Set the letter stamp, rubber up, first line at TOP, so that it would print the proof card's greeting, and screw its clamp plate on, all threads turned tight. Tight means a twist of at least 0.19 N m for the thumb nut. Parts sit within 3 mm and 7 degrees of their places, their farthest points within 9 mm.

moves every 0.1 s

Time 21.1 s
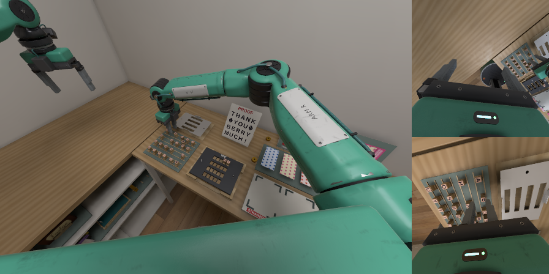C549 R458627373501600498551501586025e542549340 L382569366500600499599500512110e356529278

R471515519
R484519511
R496519505
R502515501
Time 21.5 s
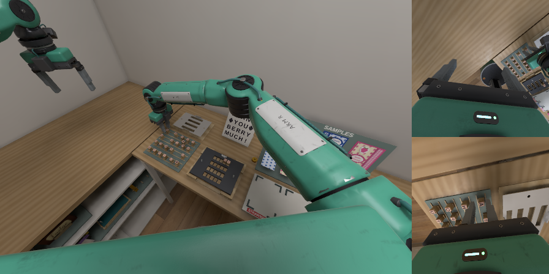C549 R449635378501600499551501586025e530557337 L382569366500600499599500512110e357529278

R502510500
R501505499
hold
hold
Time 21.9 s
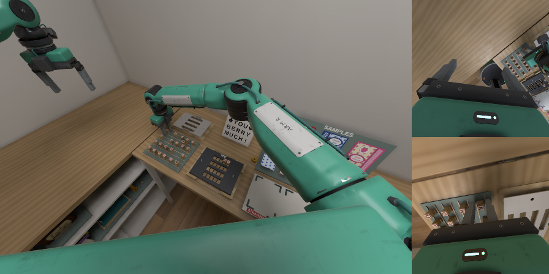C549 R449638378500600499551501586025e530558337 L382569366500600499599500512110e356529278

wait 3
R502498499
hold
hold
R502499499
hold
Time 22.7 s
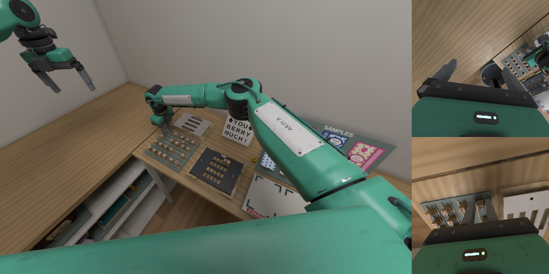C549 R449638379500600499551500586025e530558337 L382569366500600499599500512110e356529278

hold
R501499499500500500484
hold
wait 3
R502499498500500500495
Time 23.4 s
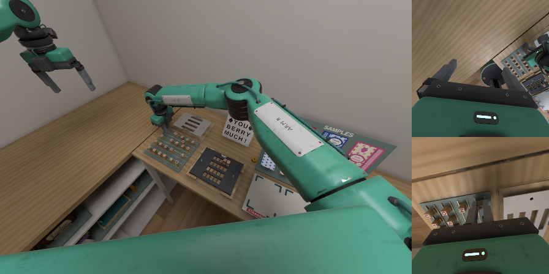C549 R449638379500600499551500586013e530558337 L382569366500600499599500512110e356529278

hold
hold
hold
R501492499
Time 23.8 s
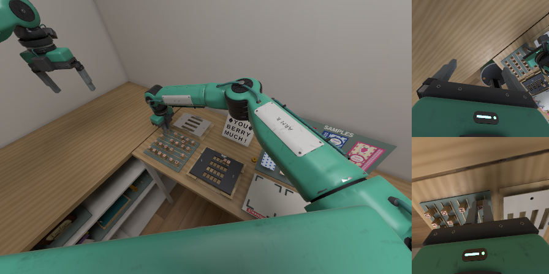C549 R449638378501600499551501586013e530558337 L382569366500600499599500512110e356529278

R502484499
R505472497
R510465493
R524471483
